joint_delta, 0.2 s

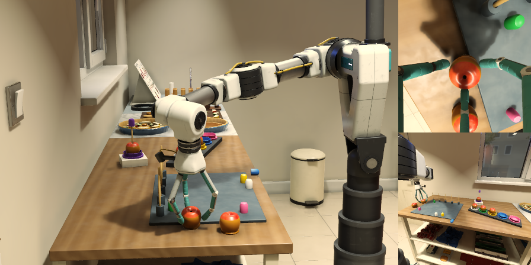R joints 84 -23 -92 31 -102 94 11, 553 221 839, -1 -21 -98, -73 -67 15, 57, tips 0 -36 199, 30 17 199, -30 17 199. Torso joints 339. Base. Camera 572 1597 1379, -3 -98 -22, -100 3 -1

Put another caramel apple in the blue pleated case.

R499500499501499498501503t500500501i500500501m500500501 B500500500
